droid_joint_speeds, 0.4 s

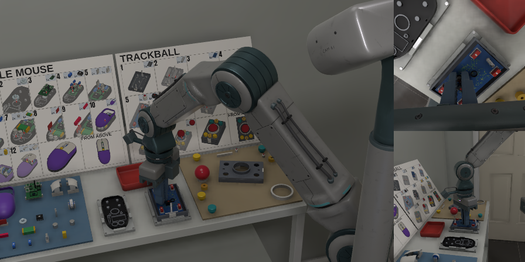R joints -32 35 -22 102 17 47 -23, 554 145 858, 0 0 -100, 44 -90 0, 7. Torso joints 452. Camera -543 784 1857, 70 -47 -54, -57 -82 -2

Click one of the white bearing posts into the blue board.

[0.01, 0.04, 0.01, -0.02, 0.01, 0.00, 0.00, 0.97, 0.000]
